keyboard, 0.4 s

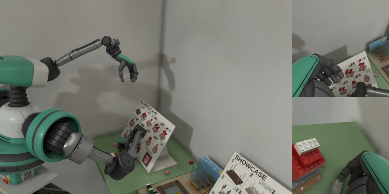R -108 862 1174, -1 100 2, -83 -2 56, 16, tips 15 23 124, 15 65 126, 7 44 69, -10 40 61, -21 39 55. L -79 379 1146, 5 94 -35, -91 -10 -40, 45, tips 15 -17 124, 21 -77 125, 4 -77 125, -13 -77 122, -28 -80 109. Base. Camera 878, 1 38 92, 100 -3 0

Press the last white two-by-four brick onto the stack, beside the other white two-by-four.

R> a20 r43 s31 e14 j1 x15 thumb 0 1 0 middle 0 0 -3 ring 0 0 -2 little -1 0 -2
